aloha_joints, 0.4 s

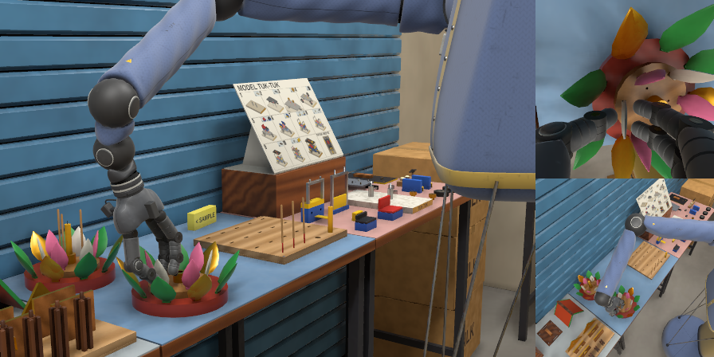R joints 96 0 -123 82 -72 22 -76, 705 72 61, -24 -20 -95, -37 -89 28, 18, tips 0 -21 176, 15 20 178, -15 20 178. Torso joints 814. Base. Camera 274 1370 503, 16 -97 -19, -99 -16 -1
[1.679, -0.005, -2.146, 1.434, -1.256, 0.388, -1.332, 0.12, 0.000, -0.021, 0.176, 0.015, 0.020, 0.178, -0.015, 0.020, 0.178, 0.814, 0.000, 0.000, 0.000]

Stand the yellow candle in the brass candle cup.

[1.715, 0.031, -2.105, 1.483, -1.248, 0.387, -1.319, 0.12, 0.000, -0.021, 0.176, 0.015, 0.020, 0.178, -0.015, 0.020, 0.178, 0.814, 0.000, 0.000, 0.000]
